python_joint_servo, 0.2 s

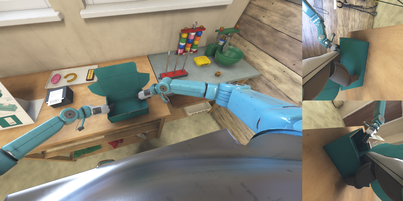R joints 51 33 -77 84 70 -29 -57, 499 -71 31, 45 6 -89, -1 100 6, 20, tips 16 34 123, 21 70 125, 5 69 125. L joints 38 47 -67 89 106 -22 -113, 484 157 35, 65 -19 -73, 17 98 -10, 3, tips 15 -38 123, 23 -57 125, 5 -56 125. Torso joints 416. Base. Head -15 57. Camera 102 -19 609, 52 -14 -84, -27 -96 0
right.servo_j([0.889, 0.573, -1.349, 1.468, 1.227, -0.508, -0.988])
right.gripper.move(0.020)
right.move_thumb(0.016, 0.034, 0.123)
right.move_index(0.021, 0.070, 0.125)
right.move_middle(0.005, 0.069, 0.125)
left.servo_j([0.660, 0.824, -1.161, 1.554, 1.852, -0.380, -1.978])
left.gripper.move(0.003)
left.move_thumb(0.015, -0.038, 0.123)
left.move_index(0.023, -0.057, 0.125)
left.move_middle(0.005, -0.056, 0.125)
torso.move(0.416)
base.move(0.000, 0.000, 0.000)
head.move(-0.270, 0.998)

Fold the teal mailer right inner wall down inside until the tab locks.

right.servo_j([0.884, 0.582, -1.346, 1.453, 1.317, -0.485, -1.076])
right.gripper.move(0.005)
right.move_thumb(0.017, 0.049, 0.118)
right.move_index(0.020, 0.059, 0.122)
right.move_middle(0.005, 0.062, 0.123)
left.servo_j([0.651, 0.811, -1.158, 1.533, 1.860, -0.391, -2.002])
left.gripper.move(0.000)
left.move_thumb(0.018, -0.063, 0.111)
left.move_index(0.020, -0.039, 0.117)
left.move_middle(0.004, -0.047, 0.121)
